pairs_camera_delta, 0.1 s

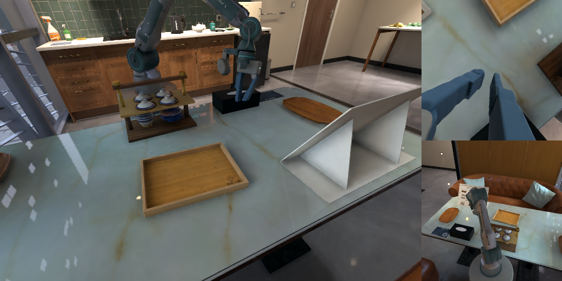R 119 -173 797, -11 92 37, -84 -29 46, 16. Base. Camera 1187, -3 -83 -56

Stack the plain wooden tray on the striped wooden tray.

position x=+59 y=-5 z=+21 rotation rx=-0.2 ry=-8.5 rz=-6.4
